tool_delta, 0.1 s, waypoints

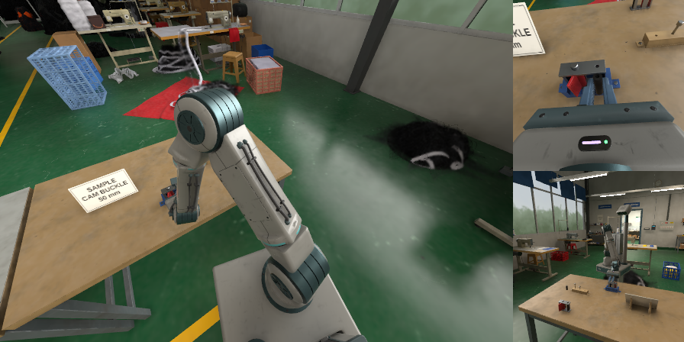R -327 615 419, -46 54 70, 84 0 55, 15. Base. Camera 665, 0 75 66, 100 0 0

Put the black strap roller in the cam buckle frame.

R504499503500502500485 B500500500
